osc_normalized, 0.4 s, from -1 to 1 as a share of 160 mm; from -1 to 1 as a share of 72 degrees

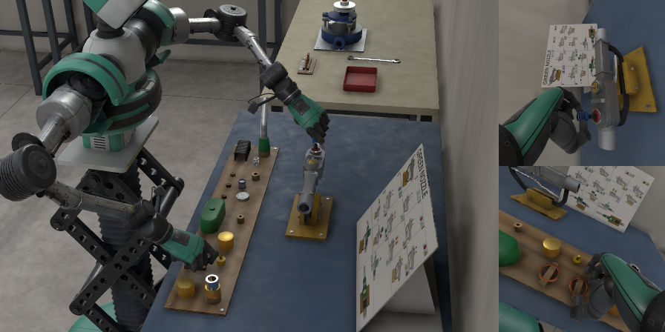R 274 -254 826, 1 25 -97, 100 1 1, 28, tips 16 17 106, 16 76 107, 6 44 74, -10 40 66, -21 39 60. L 533 133 987, 41 29 -87, -61 79 -2, 5, tips 18 -32 106, 19 -59 108, 6 -45 64, -10 -42 57, -22 -42 52. Base. Camera 731 -1568 1969, -19 83 -53, 98 21 -3

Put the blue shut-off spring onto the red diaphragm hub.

[0.000, 0.000, 0.000, 0.000, 0.000, 0.000, 0.42, 0.000, 0.000, 0.000, 0.000, 0.000, 0.000, 0.000, 0.000, 0.000, 0.000, 0.000, 0.000, 0.000, 0.000, 0.000, 0.007, 0.007, -0.039, 0.000, 0.000, 0.000, 0.98, 0.000, 0.000, 0.000, 0.000, 0.000, 0.000, 0.000, 0.000, 0.000, 0.000, 0.000, 0.000, 0.000, 0.000, 0.000, 0.000, 0.000, 0.000]
